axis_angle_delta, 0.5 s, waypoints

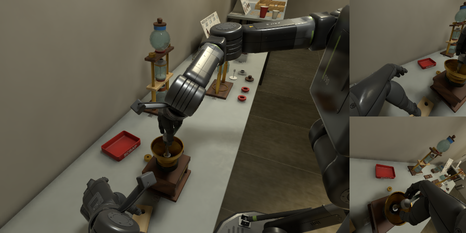R 457 51 208, 0 0 -100, 50 -87 0, 40, tips 15 19 124, 24 74 125, 7 74 125, -10 40 63, -22 40 57. L 519 254 162, -5 -56 -83, -92 34 -17, 96, tips 15 12 123, 21 -106 124, 4 -106 125, -13 -107 122, -28 -104 102. Base. Camera 311 547 650, 20 -79 -58, -97 -26 2

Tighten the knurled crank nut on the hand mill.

right position: 0.0 -0.1 0.1; rotation: 0.00 0.00 1.00 63.5; gripper: 4.0; thumb: 0.0 0.1 0.0; index: 0.0 0.0 0.0; middle: 0.0 0.0 0.0; ring: 0.0 0.0 0.3; little: 0.1 0.0 0.2
left position: 0.0 -0.1 0.0; rotation: 0.84 -0.54 0.02 0.1
base: 0.0 0.0 0.0
